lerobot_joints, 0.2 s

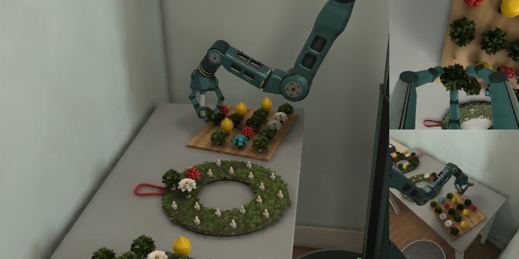R joints 15 17 100 -13 -79 -162, 507 -139 950, 0 0 -100, -82 58 0, 49, tips 0 -32 152, 29 17 152, -29 17 152. Torso joints 775. Base. Camera 331 1445 1695, 12 -88 -45, -99 -10 -7
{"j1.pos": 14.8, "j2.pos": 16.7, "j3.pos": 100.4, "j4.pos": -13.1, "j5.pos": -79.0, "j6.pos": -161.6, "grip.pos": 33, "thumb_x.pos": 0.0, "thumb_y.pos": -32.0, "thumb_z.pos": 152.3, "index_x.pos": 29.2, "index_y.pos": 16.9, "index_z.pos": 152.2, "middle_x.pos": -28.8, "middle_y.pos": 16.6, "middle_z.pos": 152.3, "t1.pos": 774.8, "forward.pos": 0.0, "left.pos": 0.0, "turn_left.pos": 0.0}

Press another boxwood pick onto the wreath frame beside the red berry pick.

{"j1.pos": 8.3, "j2.pos": 17.9, "j3.pos": 104.4, "j4.pos": -18.1, "j5.pos": -86.0, "j6.pos": -155.8, "grip.pos": 24, "thumb_x.pos": 0.0, "thumb_y.pos": -6.1, "thumb_z.pos": 140.9, "index_x.pos": -3.2, "index_y.pos": -1.8, "index_z.pos": 134.6, "middle_x.pos": 3.6, "middle_y.pos": -2.0, "middle_z.pos": 134.6, "t1.pos": 774.7, "forward.pos": -0.1, "left.pos": 0.0, "turn_left.pos": 0.0}
